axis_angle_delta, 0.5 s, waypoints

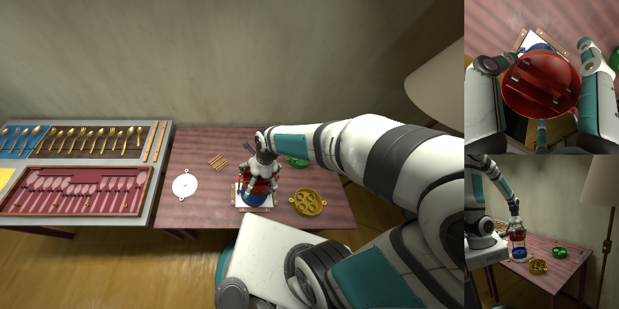R 327 203 209, 0 -1 -100, 1 -100 1, 121, tips 0 -71 147, 90 -29 145, 40 55 146, -39 54 146, -96 -31 143. Base. Camera 6 210 847, 51 17 -84, 32 -95 0

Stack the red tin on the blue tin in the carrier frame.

position: 0.0 0.0 -8.3; rotation: 0.98 0.22 0.01 0.6; gripper: 10.7; thumb: 0.0 2.7 -0.2; index: 0.0 0.0 0.0; middle: -1.4 -2.0 -0.2; ring: 1.5 -2.1 -0.2; little: -0.5 -0.2 -0.3
base: 0.0 0.0 0.0
